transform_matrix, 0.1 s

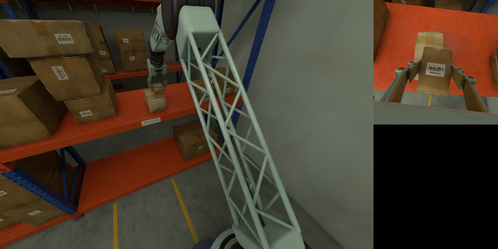R 1109 157 1254, 47 6 -88, 12 -99 0, 98. Base. Head -15 38. Camera 63 188 1651, 76 -21 -62, -26 -97 0
matrix: 0.875 0.119 0.469 1.109 0.103 -0.993 0.061 0.157 0.473 -0.005 -0.881 1.254; gripper: 0.098
base: 0.000 0.000 0.000
head: -0.263 0.663

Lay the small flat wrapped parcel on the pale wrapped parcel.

matrix: 0.844 0.154 0.514 1.155 0.131 -0.988 0.080 0.183 0.520 0.000 -0.854 1.253; gripper: 0.093
